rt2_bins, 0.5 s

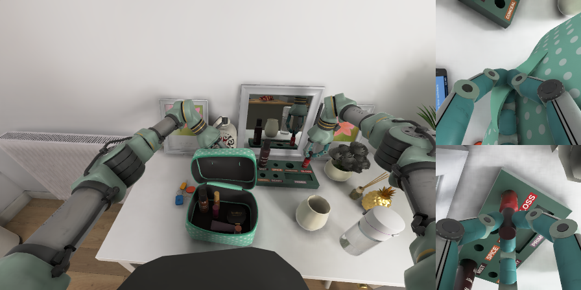R 617 -473 864, 2 0 -100, -98 18 -2, 12, tips 0 -14 146, 12 6 146, -13 7 146. L 587 -88 909, -23 -60 -76, -57 -55 61, 0, tips 0 5 148, 5 -4 148, -9 -7 149. Base. Camera 111 -10 1390, 75 -7 -66, -9 -100 0

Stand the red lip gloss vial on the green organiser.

0 128 128 128 128 128 128 212 128 109 135 147 139 137 107 140 138 128 128 128 128 128 128 176 128 128 128 128 128 128 128 128 128 128 128 128
